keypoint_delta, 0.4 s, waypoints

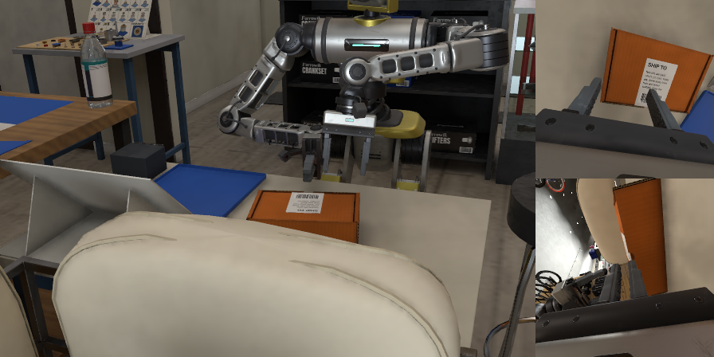R 76 549 1340, -20 11 -97, 3 99 10, 13. L 149 478 1196, -13 97 -20, -98 -9 18, 70. Base. Camera 640, -2 38 92, 100 4 0

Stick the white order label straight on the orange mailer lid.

R498490519498467497499534504 L590467526483490497482503496 B500500500
